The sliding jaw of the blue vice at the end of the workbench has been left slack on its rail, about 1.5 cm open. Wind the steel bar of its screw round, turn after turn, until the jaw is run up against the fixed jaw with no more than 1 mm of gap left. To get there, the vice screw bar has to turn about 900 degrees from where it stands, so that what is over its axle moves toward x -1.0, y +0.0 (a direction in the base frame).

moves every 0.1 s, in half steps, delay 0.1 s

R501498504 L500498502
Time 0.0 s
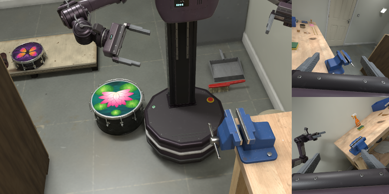C545 R485681487595520476469543415110e403696576 L603684495459525412409485539110e648721603

R501504504 L501504504
R501516504e501518496 L501516504e500516498
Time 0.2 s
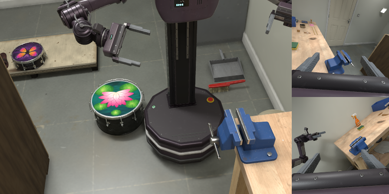C545 R485681487595520476469544415110e403696576 L603684495459525412409485539110e648721603

R499530504e501536496 L500530502e502532498
R500542502e502544498 L500542502e500542500
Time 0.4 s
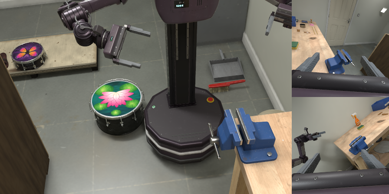C545 R485684487595520476469544415110e403698576 L603687495459525412409485539110e647723603

R500548502e500542500 L500548502e496546503
R501546504e500542500 L498546502e496546503
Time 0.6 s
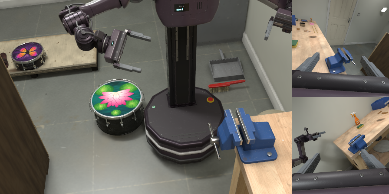C545 R485689487595520476469544415110e403702576 L603692495459525412409485539110e647728603

R499538506e502540498 L499538504e500540498
R499538504e502540498 L501538504e500538498
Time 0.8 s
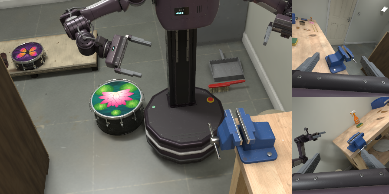C545 R485694487595520476469544415110e403707576 L603697495459525412409484539110e647733604

R501538504e501540496 L501538504e500538500
R501536504e501540496 L500534502e502536498
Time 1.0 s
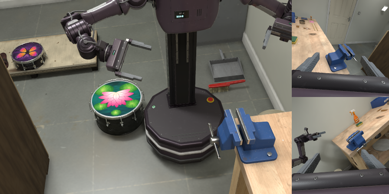C545 R485699487595520476469544415110e403711576 L603702495459525412409484539110e647737604

R501536504e501540496 L500534502e504534497
R500528502e503540493 L500530502e505530495
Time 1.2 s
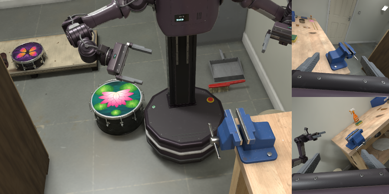C545 R485703487595520476469544415110e403716576 L603706495459525412409485539110e647742604

R500514502e502528491 L501516504e505518493
hold
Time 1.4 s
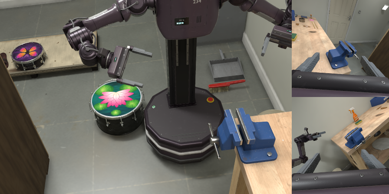C545 R485706487595520476469544415110e403720576 L603709495459525412409485539110e647745603

hold
hold
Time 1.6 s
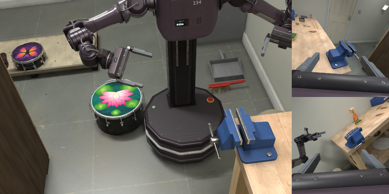C545 R485706487595520476469544415110e403721575 L603709495459525412409485539110e648746603

hold
R502504502498500500460
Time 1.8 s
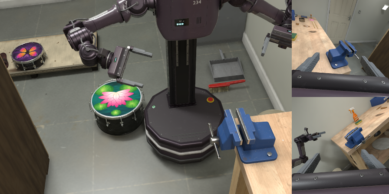C545 R485706487595520476469544415110e403721575 L603709495459525412409485539110e648746603

R518518488495498503460
R537536474489496506460
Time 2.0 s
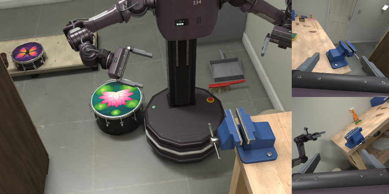C545 R485707487595520476469542415110e403721575 L603709495459525412409485539110e648746603

R553548460487496507500
R560556457485496507500
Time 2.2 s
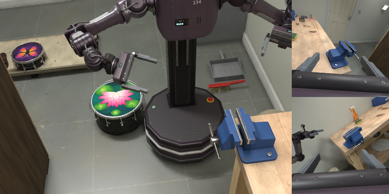C545 R490712483595521477470538412110e405723571 L603709495459525412409485539110e648746603

R564558456483496508460
R564558456483498508460
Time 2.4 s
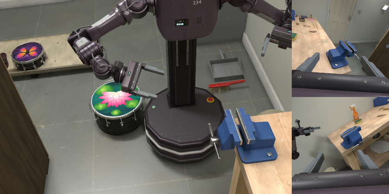C545 R498718477595523478471532410082e409726565 L603709495459525412409484538110e648746603

R564556456483498508460
R566556455483496508460
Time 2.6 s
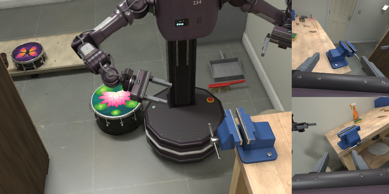C545 R505725472594524477471525408053e413728559 L603709495459525412409485539110e648746603

R569554457485496507460
R569552459485496507468
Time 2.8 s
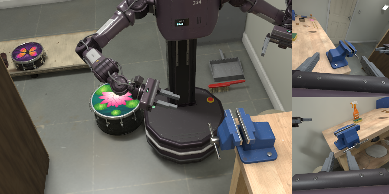C545 R513731467594525478473519406024e418730554 L603709495459525412409485539110e648746603

R571550461483496508500
R572548462483498508500 L498498502
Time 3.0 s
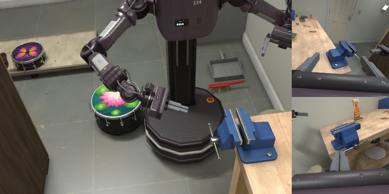C545 R521737462594527478474512404000e424731548 L603709495459525412409484538110e648746603

R567542468487498507500
R560534475489498506500
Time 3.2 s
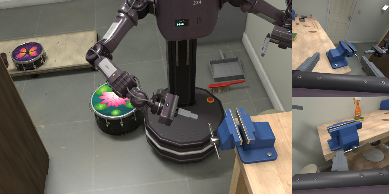C545 R529743458593528478475506403000e430732543 L603709495459525412409484539110e648746603

R549524482491500504500
R536516488
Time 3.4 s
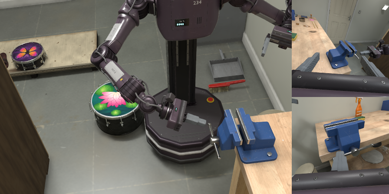C545 R536746455593529478476501403000e436732540 L603709495459525412409484538110e648746603

R525508493498500500500
R516504497
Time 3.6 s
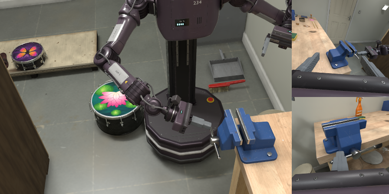C545 R540748454593529477476500403000e439732538 L603709495459525412409484539110e648746603

R506500501
R500500502
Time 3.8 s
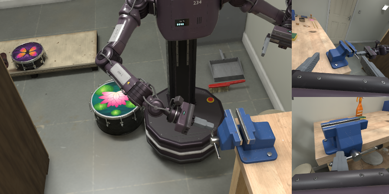C545 R541748453593530477476500403000e441732537 L603709495459525412409484539110e648746603

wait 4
R496498503
R495496505
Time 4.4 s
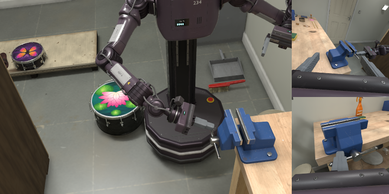C545 R541748453593529477476500403000e441732537 L603709495459525412409484539110e648746603

hold
hold
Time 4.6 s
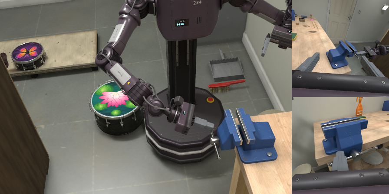C545 R541748453593529477476500403000e441732537 L603709495459525412409484539110e648746603

hold
R499506504500498502500
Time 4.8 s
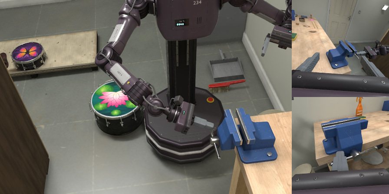C545 R541748454593529477476500403000e441732537 L603709495459525412409484539110e648746603

R499516506501496504500
R500530508501492506500
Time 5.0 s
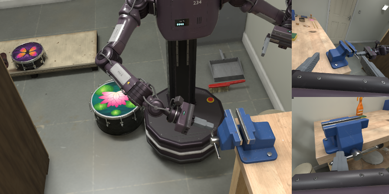C545 R541749454593531478477500403000e441732537 L603709495459525412409484539110e648746603

R502546508502488510500
R504570497506488517500
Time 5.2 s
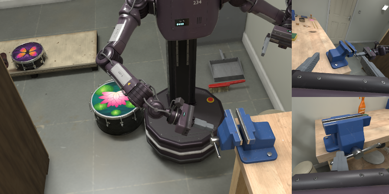C545 R541752454593532481481499402000e442731536 L603709495459525412409485539110e648746603

R504582481507492523500
R505576456508500529500
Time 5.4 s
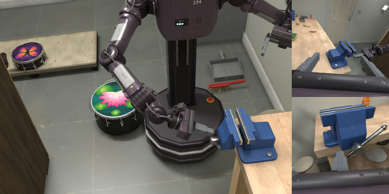C545 R542758453591538486485499401000e446729534 L603709495459525412409485539110e648746603

R502554432506508529500
R500516420505516523500
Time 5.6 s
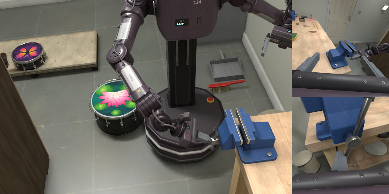C545 R543766447587548487484501401000e455724530 L603709495459525412409484538110e648746603

R496484415504524518500e626438486 L498498502
R496448421500530508500e567454496
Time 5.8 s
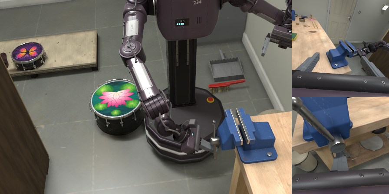C545 R544767439582555483478502402000e468717526 L603709495459525412409484538110e648746603

R500420443495532497500e500476498
R501416473494526489500e441498500
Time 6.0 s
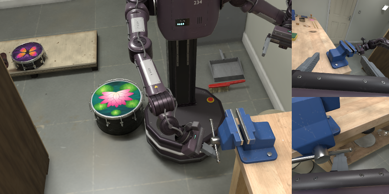C545 R543761431578557473467501406000e476712526 L604709495459525412409484539110e648746603

R501418504492516483500e412522508
R501420524490510480500 L499498504
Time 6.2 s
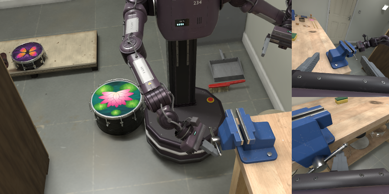C545 R543753428578553466459501409000e469712526 L603709495459525412409484539110e648746603

R500426549487502476500
R501436573486494474500
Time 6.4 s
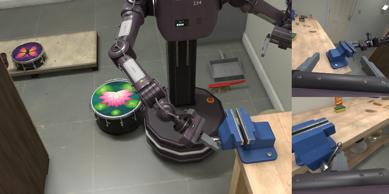C545 R543746431580545461456500410000e458716527 L603709495459525412409484539110e648746603

R500464590489484476500
R500496598492476481500
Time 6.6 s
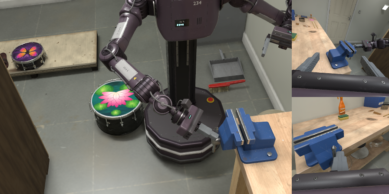C545 R542741439585536461458500409000e448723531 L603709495459525412409484539110e648746603

R503536591498470490500
R506568576502466500500
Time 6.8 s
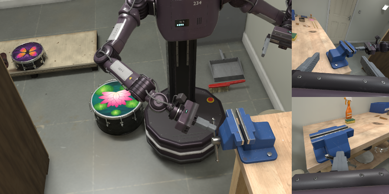C545 R542742448590530468466499406000e441727535 L603709495459525412409484539110e648746603

R506594540505470513500
R508606507507478523500
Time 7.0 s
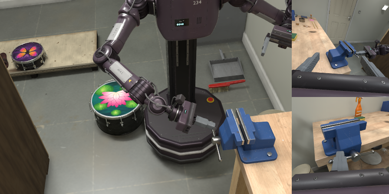C545 R542749454593531478477499403000e439729537 L603709496459525412409485539110e648746603

R506602470510488529500
R506588441511500532500
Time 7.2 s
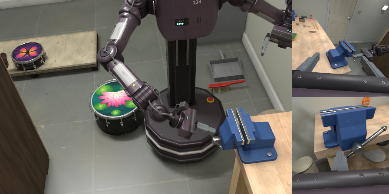C545 R543759453591539485484499401000e444727534 L603709496459525412409485539110e648746603

R502546420508512529500
R498504413505520523500e628438475 L498498502
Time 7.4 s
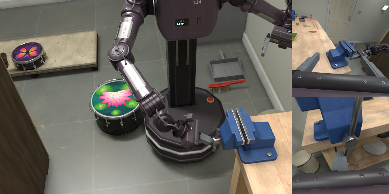C545 R545767445586550486483501401000e456722529 L603709495459525412409484538110e648746603

R495464415501528514500e590448489
R495434427498532502500e544464497
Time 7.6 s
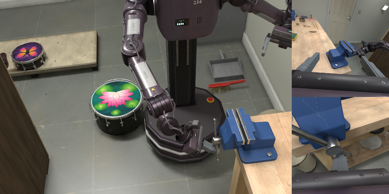C545 R545766436580556480476501403000e469715526 L603709496459525412409484539110e648746603

R497418456494530491500e473488499
R500408490492524483500
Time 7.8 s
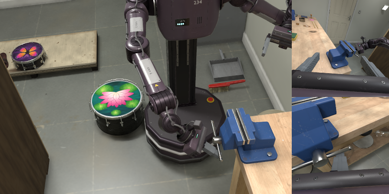C545 R545759429578556471464501407000e474711526 L603709495459525412409484539110e648746603

R499406523489514478500
R499412553486504474500 L499496506
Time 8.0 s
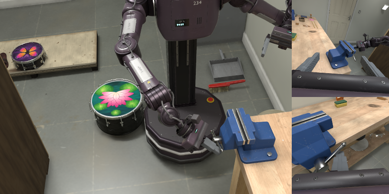C545 R544751429579550463457501410000e464713526 L603709495459525412409484539110e648746603

R498434578486494474500e411556535
R499464594489484476500
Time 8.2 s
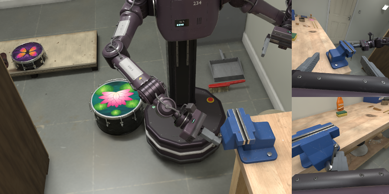C545 R544743435582540460457500410000e452717529 L603709495459525412409484539110e648746603

R502506596492474481500
R505542591498468490500
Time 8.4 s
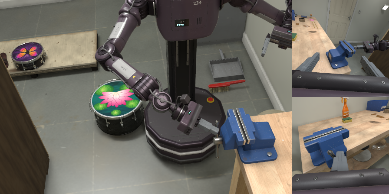C545 R543741444587532464462499408000e443724533 L603709495459525412409484539110e648746603

R507572570503468504500
R506598540505470515500
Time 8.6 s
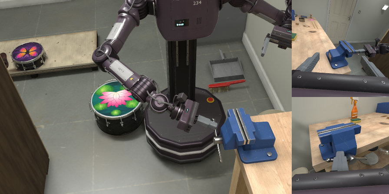C545 R544746452592530473472499404000e439727536 L603709495459525412409485539110e648746603

R506604499507478523500 L502500500
R507606466510490529500
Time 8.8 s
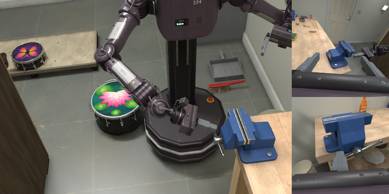C545 R544754454592535483482498402000e441727535 L603709496459525412409485539110e648746603

R506582440510502530500
R504544420508512529500 L500500500
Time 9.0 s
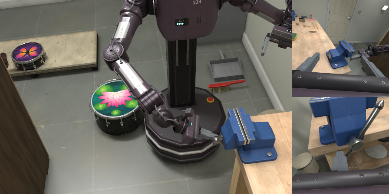C545 R546765449588545486485500401000e451723531 L603709495459525412409485539110e648746603

R502504420505520522500e616448480
R497476429501524514500e586460492
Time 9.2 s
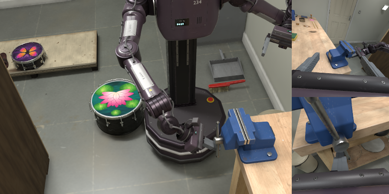C545 R547767440583554483480501402000e464718527 L603709495459525412409484539110e648746603

R497462447499522506500e558474496
R497462468500518500500e527486501
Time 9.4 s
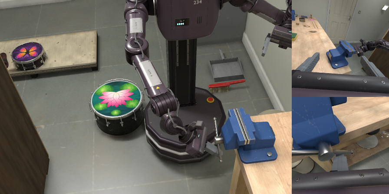C545 R547764433579557477472500404000e473713526 L603709495459525412409484539110e648746603

R499470486500512498500e504492499
R499476494498508498500e498496498
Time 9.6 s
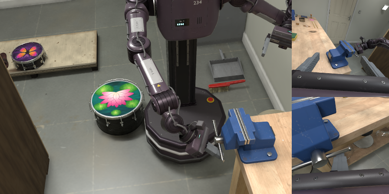C545 R547761430578557472466501406000e475712526 L603709495459525412409484539110e648746603

R500482500e498496500
Re504498499 L498500502
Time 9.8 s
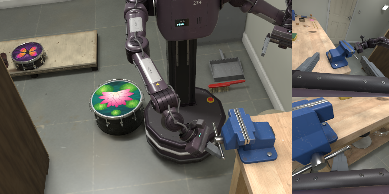C545 R547759429577556470464500407000e474711526 L603709495459525412409485539110e648746603

hold
hold
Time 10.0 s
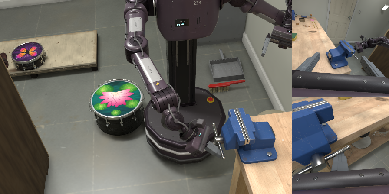C545 R547759429577557470464500407000e473711526 L603709495459525412409484539110e648746603

hold
R474502503500500498540
R447502503499498496540
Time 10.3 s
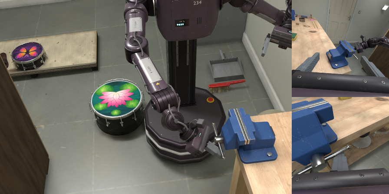C545 R547759429577557470464500407000e473711526 L603709495459525412409484539110e648746603

R424484508499496496540
R415460516499496496540
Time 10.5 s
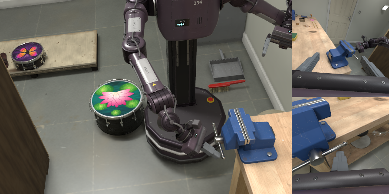C545 R542759428578556470464500407000e469711526 L604709495459525412409484539110e648746603

R422432518499494494540
R436416517499494494540
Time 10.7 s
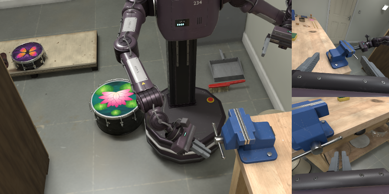C545 R532755429579554471465500406014e460710527 L603709495459525412409484539110e648746603

R452412514499494496540
R463418510499494496540
